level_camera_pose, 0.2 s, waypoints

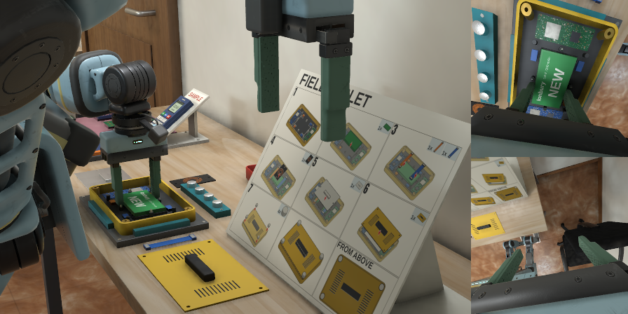R 52 182 696, 0 100 -1, 42 -1 -91, 110. L -195 490 1321, -1 100 0, -90 0 -43, 57. Base. Camera 1283, -1 31 95, 100 3 0
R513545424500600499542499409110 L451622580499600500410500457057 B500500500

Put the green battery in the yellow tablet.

L451624580499600501410500457048
